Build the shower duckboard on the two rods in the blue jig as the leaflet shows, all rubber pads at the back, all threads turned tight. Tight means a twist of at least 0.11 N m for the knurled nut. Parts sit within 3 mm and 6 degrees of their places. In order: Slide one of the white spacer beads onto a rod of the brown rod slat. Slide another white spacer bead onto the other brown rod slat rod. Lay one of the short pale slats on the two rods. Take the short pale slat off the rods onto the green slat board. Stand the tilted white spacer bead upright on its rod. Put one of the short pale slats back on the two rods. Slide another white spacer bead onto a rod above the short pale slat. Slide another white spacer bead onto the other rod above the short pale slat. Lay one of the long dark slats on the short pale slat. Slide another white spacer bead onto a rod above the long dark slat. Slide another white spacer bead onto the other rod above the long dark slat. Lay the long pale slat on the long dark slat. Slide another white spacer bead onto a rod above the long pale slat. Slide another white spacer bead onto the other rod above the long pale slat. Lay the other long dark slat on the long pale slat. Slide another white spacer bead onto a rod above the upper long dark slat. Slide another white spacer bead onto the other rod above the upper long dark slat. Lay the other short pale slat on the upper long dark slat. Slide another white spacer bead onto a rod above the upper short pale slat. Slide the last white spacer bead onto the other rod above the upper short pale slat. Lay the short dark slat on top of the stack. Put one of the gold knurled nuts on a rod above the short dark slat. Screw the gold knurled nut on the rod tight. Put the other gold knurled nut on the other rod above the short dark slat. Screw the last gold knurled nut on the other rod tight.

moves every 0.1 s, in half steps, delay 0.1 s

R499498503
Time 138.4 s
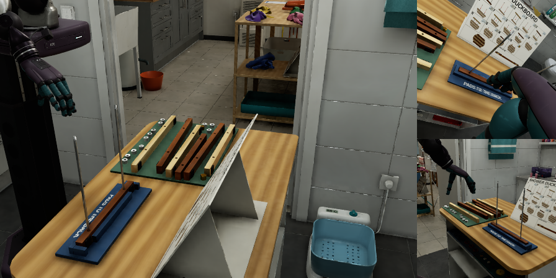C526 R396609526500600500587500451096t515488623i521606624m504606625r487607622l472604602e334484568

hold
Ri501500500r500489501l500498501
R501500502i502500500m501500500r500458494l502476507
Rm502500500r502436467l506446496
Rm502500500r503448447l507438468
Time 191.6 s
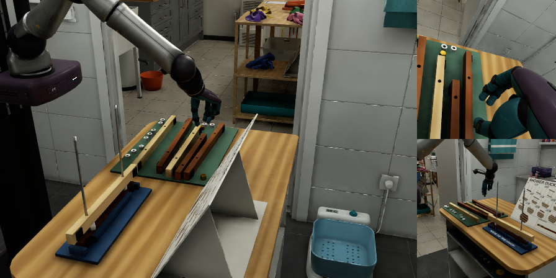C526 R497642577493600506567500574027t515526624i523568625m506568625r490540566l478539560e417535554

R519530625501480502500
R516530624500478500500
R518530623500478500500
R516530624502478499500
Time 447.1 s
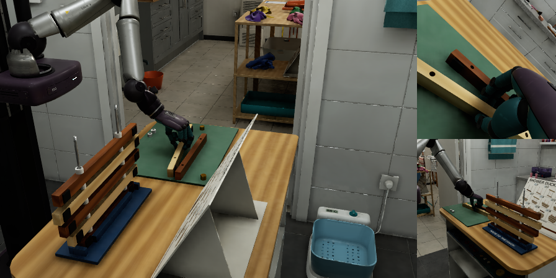C526 R478664574512599498598488486013t515532624i524561625m506561625r490540564l479539557e430549629

Rm500492497r500500497l501501497
hold
Rr500500497
Rt501516495r500500497l500500498
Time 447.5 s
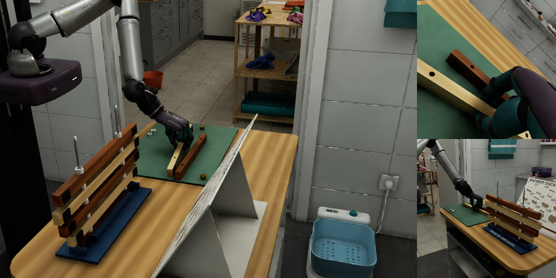C526 R478664574512599498598488486013t515532624i524560625m506560625r490540561l479540554e430549629

hold
R497496499r500501497l500500498
R497486499
R497470499
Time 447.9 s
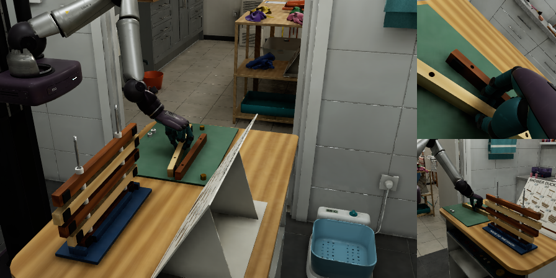C526 R478663574512599498598488486013t515532624i524560625m506561625r491541557l479540552e430548629

R497444499t502516495r499501499l500501499
R495422493e466424483
R494408477500502500500e460410468
R490404455r500501499l500501499
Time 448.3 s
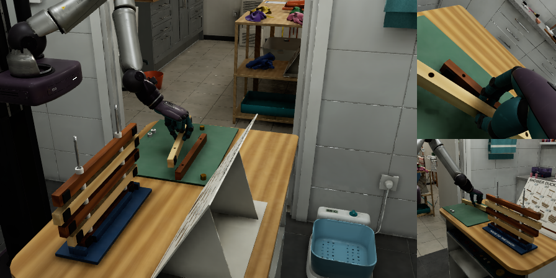C526 R477650572512599498598488486013t515532624i524560625m506561625r490542557l479541551e424536627

R484408429500504500500
R479414410
R476418400502504499500
R477420398502504499500
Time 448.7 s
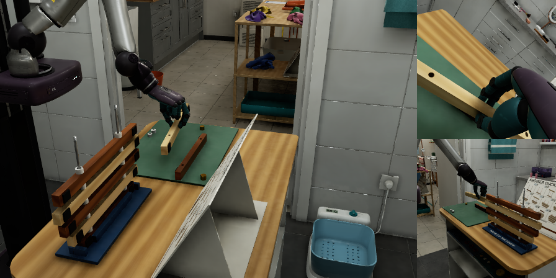C526 R474634556512599498598488483013t515532624i524560625m506561625r490542556l478542551e418523615

R477420398
R477420398500504500500
R477418398500504500500
R477418398500504500500
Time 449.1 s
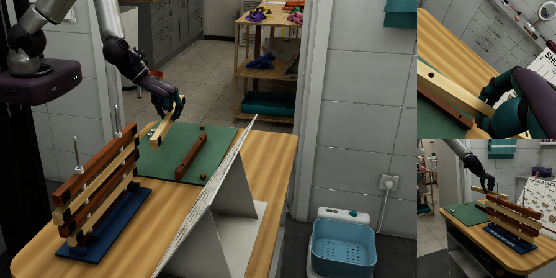C526 R471621540512599498597488481013t515532624i524560625m506561625r490542556l478542551e413515604

R475420398500504500500e485486459
R475422398500504500500e492492462
R469424399500506500500e495496459
R462426399e494496455
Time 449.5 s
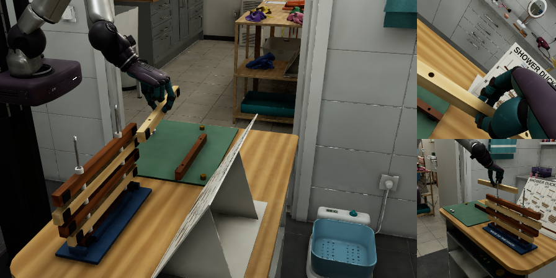C526 R466606519512599498597488478013t515532624i524560625m506561625r490542556l478542551e411513596

R450430401500504500500e495496451
R442436402500504500500e493498447
R432444404500506500500e492500445
R423450407e491502441
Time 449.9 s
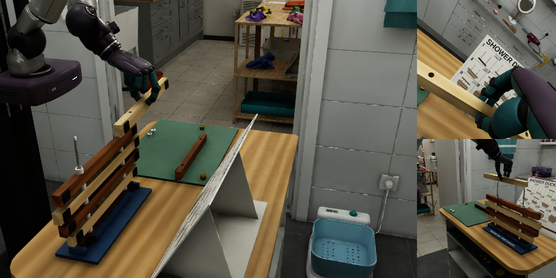C526 R457596503512599497596488476013t515532624i524560625m506561625r490542556l478542551e410513587

R415454410500504500500e490504440
R412460413500504500500e489506436
R418474422500504500500e490508438
R428486433e492512443
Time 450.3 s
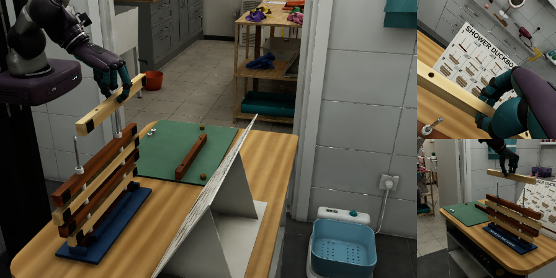C526 R442589487511599497596488473013t515532624i524560625m506561625r490542556l478542551e408513576

R451502454500502500500
R472512476
R488514492
hold
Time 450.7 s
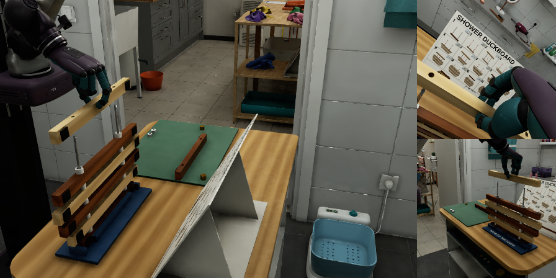C526 R435590480511599497595488473013t515532624i524560625m506561625r490542556l478542551e407515570

hold
hold
R498504501499502503500
R499508503500502506500
R499510503500502506500
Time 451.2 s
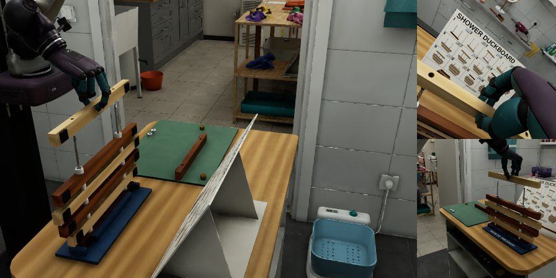C526 R435591480510599497595489472013t515532624i524560625m506561625r490542556l478542551e408516570

R499510503500502504500
R498510501
R499510503
R498512501
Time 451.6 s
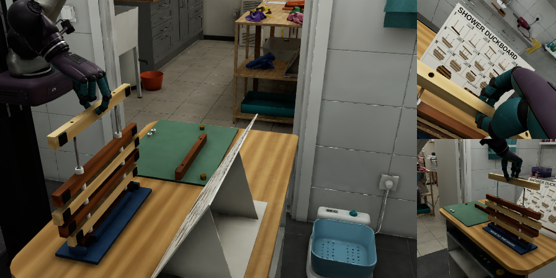C526 R435593480508600497595492471013t515532624i524560625m506561625r490542556l478542551e409517570

R496514501
R496514501
R499512503
R499508503
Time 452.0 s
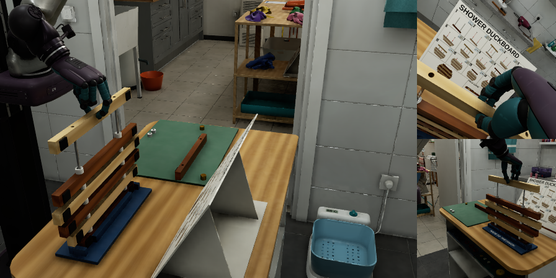C526 R435596480508600497595492471013t515532624i524560625m506561625r490542556l478542551e409517569

hold
hold
hold
R498504501t502517494i498493498r500501500
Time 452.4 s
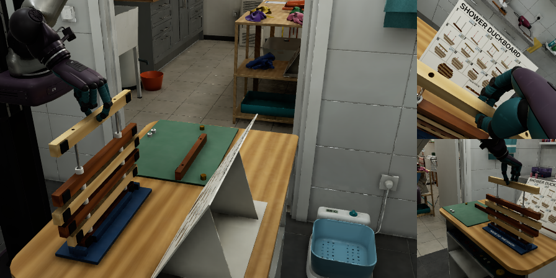C526 R435597481508600497595492471013t515532624i524560625m506561625r490542556l478542551e409517569

R498516501
R498534501
R498550501e518522485
R496560501
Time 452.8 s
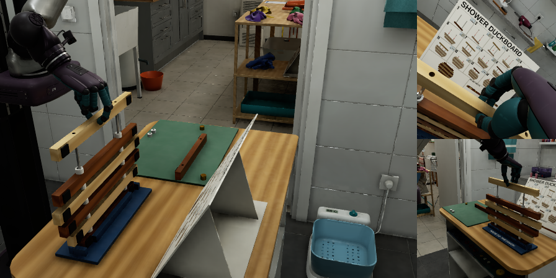C526 R435601481508600497595492471013t515533624i523561625m506561625r490543556l478542551e411519567

R498562501
R498550501
R498532501
R497516503
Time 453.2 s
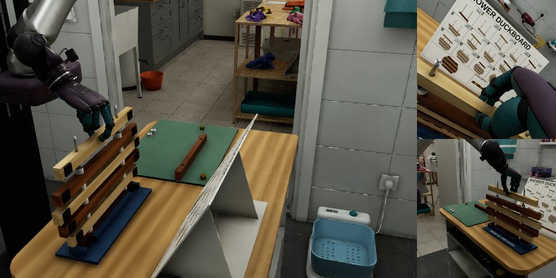C526 R435612480508600497595492471013t515533624i523561625m506561625r490543556l478542551e413523564

hold
hold
hold
Rt502512496i499494498m500494497
R498498501t501504499i500498499m500498499
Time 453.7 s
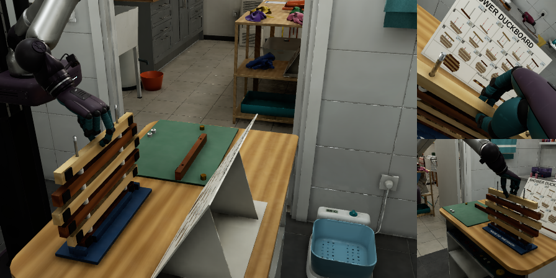C526 R435613481508600497595492471013t515533624i523561625m506561625r490543556l478542551e413523564

Rt500499500i500501500m500501500
Rt500497500i500503500m500503500
Rt500496500i500505500m500505500
hold
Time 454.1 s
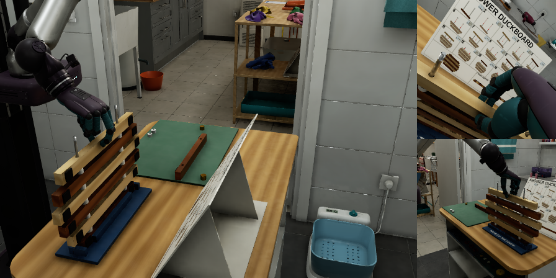C526 R435613481508600497595492471019t515530624i524564625m507564625r490543556l478542551e413523564

Ri500504500m500503500r500498502l500499502
Rt500498500r500499504l500499503
R498496501m500501500r500497504l501498506
R498484501r500499506l500499504
